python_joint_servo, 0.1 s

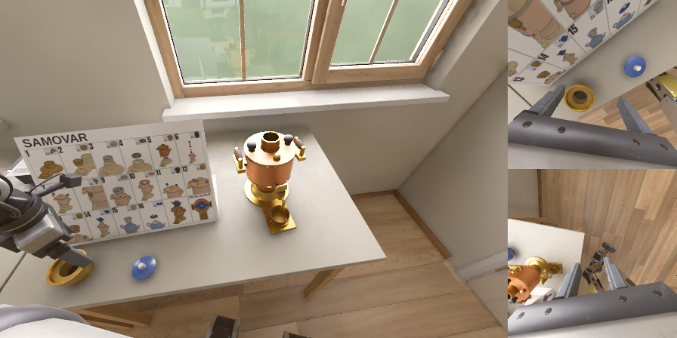R joints 0 125 17 119 -52 87 80, 319 -320 365, 0 0 -100, -73 -68 0, 42. L joints 86 116 -108 132 -103 73 -10, 206 433 110, 0 0 -100, -46 -89 0, 96. Torso joints 400. Base. Head 11 46. Camera 119 15 524, 68 13 -72, 19 -98 0
right.servo_j([0.001, 2.175, 0.300, 2.070, -0.901, 1.513, 1.397])
right.gripper.move(0.042)
left.servo_j([1.505, 2.022, -1.877, 2.301, -1.798, 1.278, -0.169])
left.gripper.move(0.096)
torso.move(0.400)
base.move(0.000, 0.000, 0.000)
head.move(0.190, 0.806)

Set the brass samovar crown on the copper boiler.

right.servo_j([-0.002, 2.173, 0.297, 2.073, -0.905, 1.508, 1.399])
left.servo_j([1.478, 2.091, -1.935, 2.232, -1.817, 1.191, -0.463])
torso.move(0.401)
